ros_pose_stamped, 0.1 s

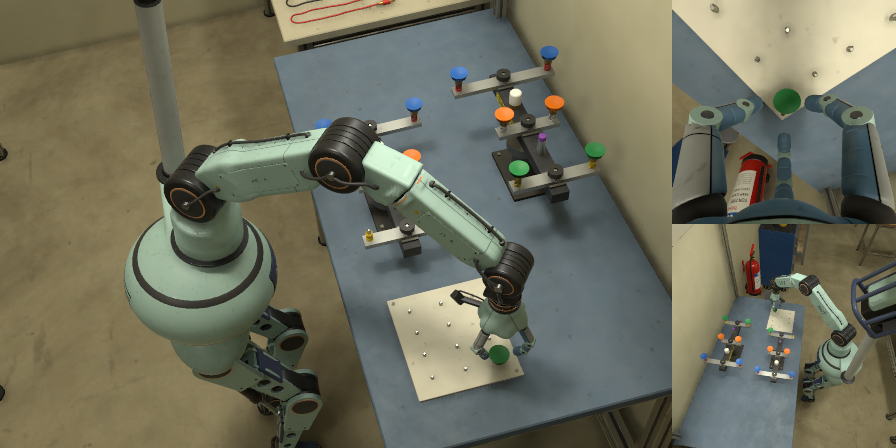R 472 -387 85, -1 0 -100, 93 37 -1, 56, tips 0 -36 147, 31 18 147, -31 18 146. Base. Camera 95 -1209 1597, 7 62 -78, 97 -23 -9
pose: {position: {x: 0.4723, y: -0.3865, z: 0.0847}, orientation: {x: -0.561, y: -0.828, z: 0.001, w: 0.005}}
gripper: {position: 0.0555}
thumb: {thumb_x: 0.0000, thumb_y: -0.0359, thumb_z: 0.1467}
index: {index_x: 0.0308, index_y: 0.0175, index_z: 0.1469}
middle: {middle_x: -0.0310, middle_y: 0.0182, middle_z: 0.1465}
base: {forward: 0.0000, left: 0.0000, turn_left: 0.000}

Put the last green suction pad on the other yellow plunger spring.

pose: {position: {x: 0.4729, y: -0.3853, z: 0.0797}, orientation: {x: -0.560, y: -0.828, z: 0.001, w: 0.005}}
gripper: {position: 0.0553}
thumb: {thumb_x: 0.0000, thumb_y: -0.0361, thumb_z: 0.1464}
index: {index_x: 0.0310, index_y: 0.0183, index_z: 0.1463}
middle: {middle_x: -0.0308, middle_y: 0.0180, middle_z: 0.1464}
base: {forward: 0.0000, left: 0.0001, turn_left: 0.000}
